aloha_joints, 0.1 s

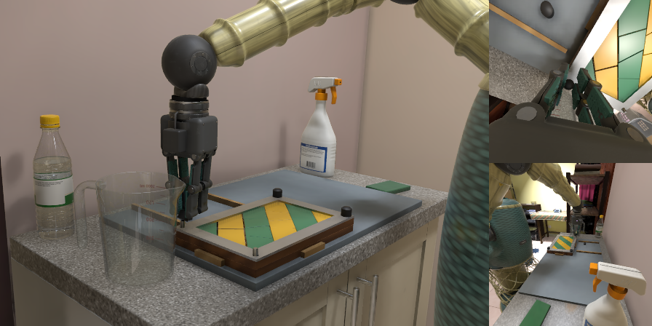R joints 129 -4 70 100 -51 -66 -30, 518 293 83, -1 0 -100, -88 -47 1, 18. Torso joints 476. Camera -199 655 339, 81 -54 -23, -54 -84 3
[2.252, -0.065, 1.228, 1.751, -0.898, -1.150, -0.515, 0.16, 0.476]

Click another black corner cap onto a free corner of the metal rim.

[2.255, -0.089, 1.235, 1.735, -0.888, -1.151, -0.509, 0.00, 0.475]
